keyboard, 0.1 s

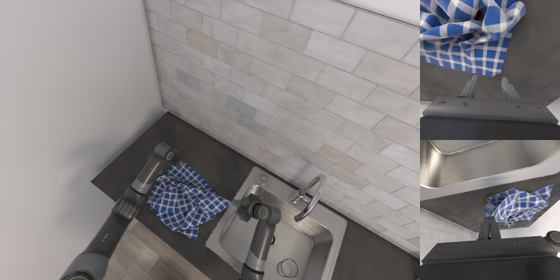R 168 968 315, -49 75 45, -67 0 -74, 2. L -115 1022 548, 19 94 28, -83 0 56, 53. Camera 1267, 5 83 56, 100 -6 0

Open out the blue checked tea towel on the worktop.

R> a1 x2 L> d9 f14 w6
